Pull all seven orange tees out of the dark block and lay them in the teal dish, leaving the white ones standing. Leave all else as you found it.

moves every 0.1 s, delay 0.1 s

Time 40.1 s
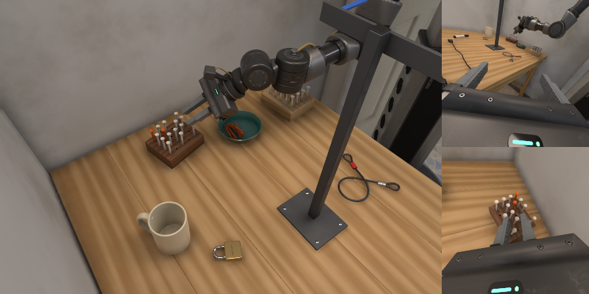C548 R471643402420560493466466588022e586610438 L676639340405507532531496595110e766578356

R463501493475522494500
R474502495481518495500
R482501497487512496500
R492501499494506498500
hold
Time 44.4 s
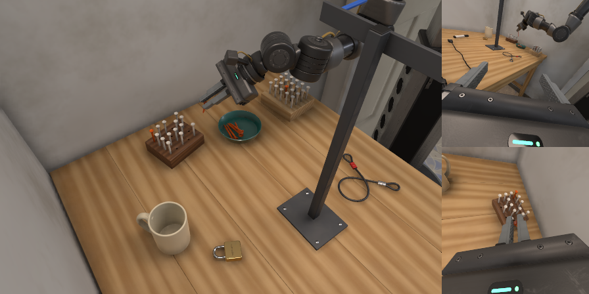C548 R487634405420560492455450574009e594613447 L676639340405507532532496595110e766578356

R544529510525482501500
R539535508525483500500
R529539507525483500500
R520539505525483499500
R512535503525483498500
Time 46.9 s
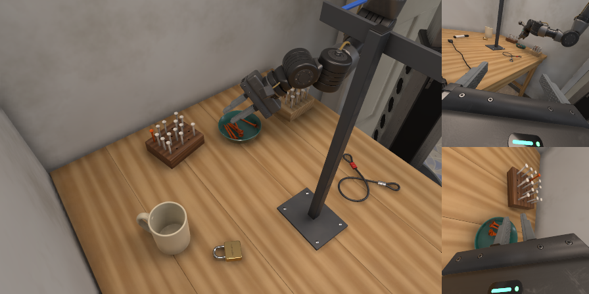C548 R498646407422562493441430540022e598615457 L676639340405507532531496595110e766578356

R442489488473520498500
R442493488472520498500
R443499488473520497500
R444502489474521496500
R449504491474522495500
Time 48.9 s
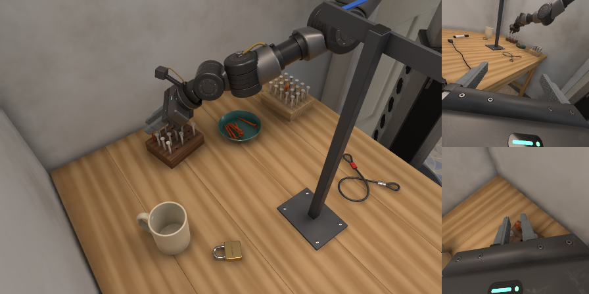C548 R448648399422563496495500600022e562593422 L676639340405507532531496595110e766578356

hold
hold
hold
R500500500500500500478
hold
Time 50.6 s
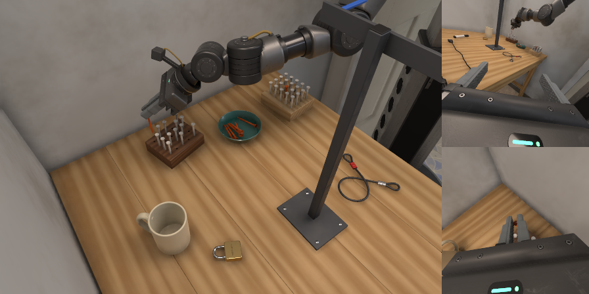C548 R448633399422563495494500600009e565594420 L676639340405507532531496595110e766578356

hold
hold
hold
R510500502505495502500
R522500504511490503500
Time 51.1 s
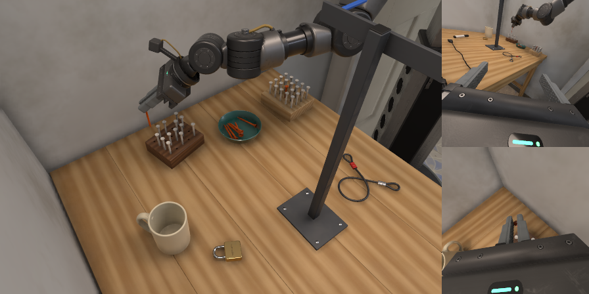C548 R448629399422563495494500600009e565593419 L676639340405507532531496595110e766578356

R535502507516485504500
R544502508520482505500
R551505510522481505500
R555507511523481505500
R556510512523482504500
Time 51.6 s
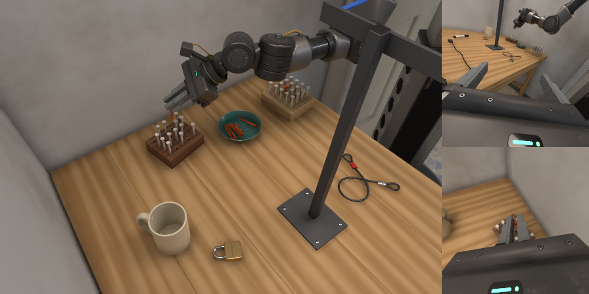C548 R468631402420560493468468589009e584609436 L676639340405507532532496595110e766578356

R556513511524482503500
R555517511524482502500
R553521511524482501500
R550529511525483501500
R546535510525483501500
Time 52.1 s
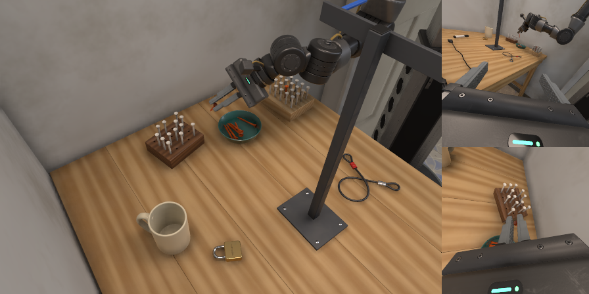C548 R494637406421560492448439559009e597614453 L676639340405507532532496595110e766578356

R536539508525483500500
R526540506525483498500
R516536503525483497500
R509530501524484497500
R504520501519487497500
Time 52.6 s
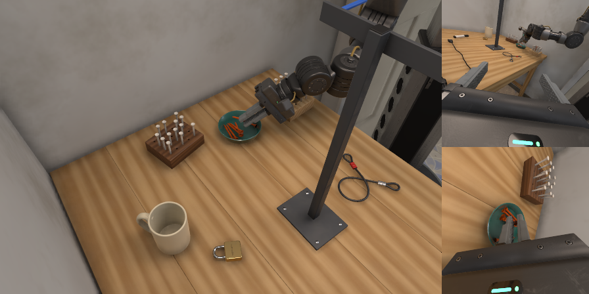C548 R511656409424565496435424511009e603615463 L676639340405507532531496595110e766578356

R502513501513491498513
R500505500506495499500
R501502500502498499500
R500500500
hold
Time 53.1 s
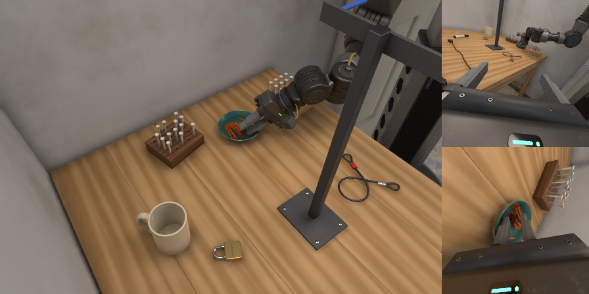C548 R512662410427568498433427486022e600614464 L676639340405507532531496595110e766578356

hold
hold
hold
hold
hold
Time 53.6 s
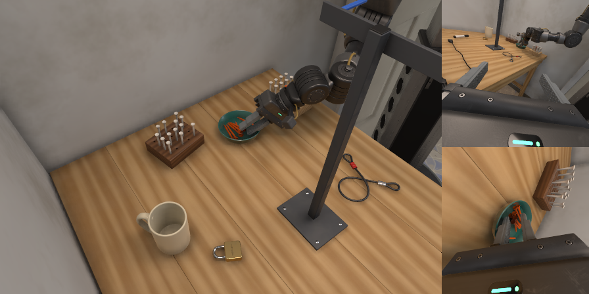C548 R512662410427568498433427486022e600614464 L676639340405507532531496595110e766578356

R500491500495503501500e507501499
R500481500490506503535
R501468500486508505500
R502459501483510507540
R504454502481511507540
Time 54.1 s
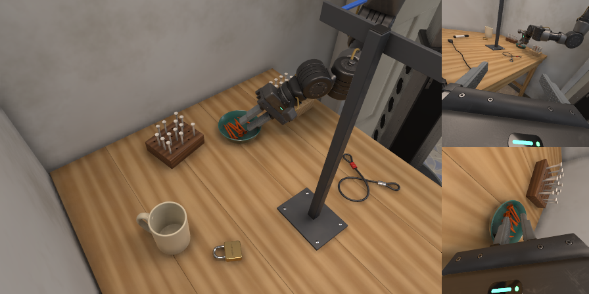C548 R512655410424565496435424499029e603615464 L676639340405507532531496595110e766578356

R506454504480511507540
R509454506481511507540
R512456507482511507538
R513465507485509505500
R510475506489506504500
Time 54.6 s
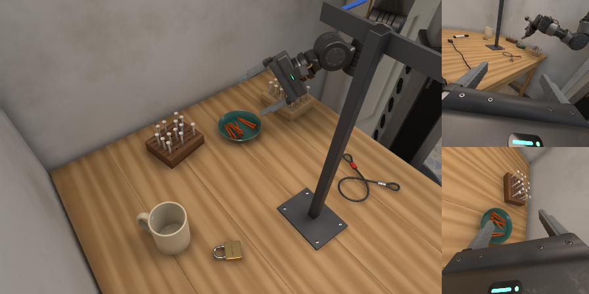C548 R516632412415553492448422536101e612615464 L676639340405507532531496595110e766578356

R505487504495503502500
R502495501
hold
hold
hold
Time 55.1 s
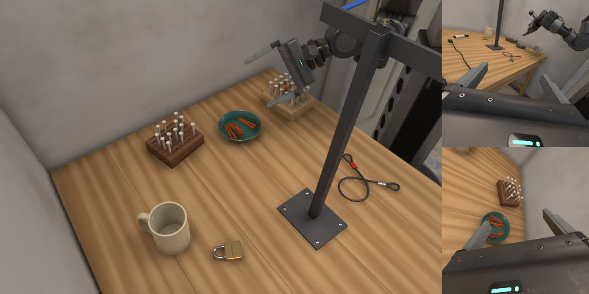C548 R518625413413549491453425546110e616615463 L676639340405507532531496595110e766578356

hold
hold
hold
hold
hold
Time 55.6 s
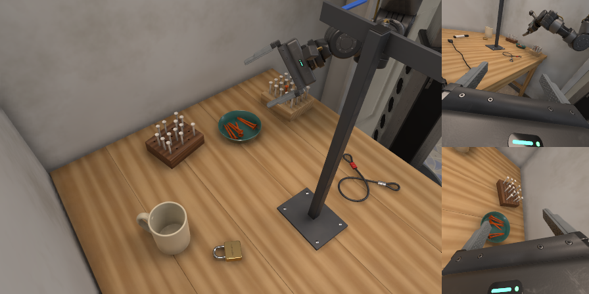C548 R519625413413549491453424546110e616615463 L676639340405507532531496595110e766578356

hold
hold
hold
hold
hold
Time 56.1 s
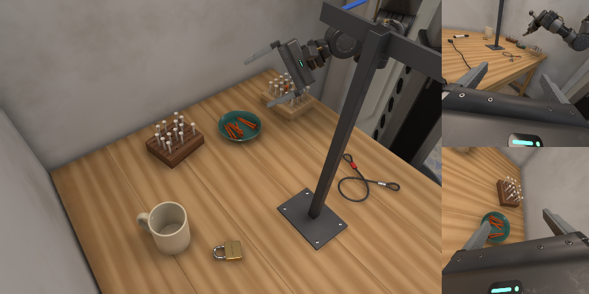C548 R518625413413549491453424546110e616615463 L676639340405507532531496595110e766578356

done
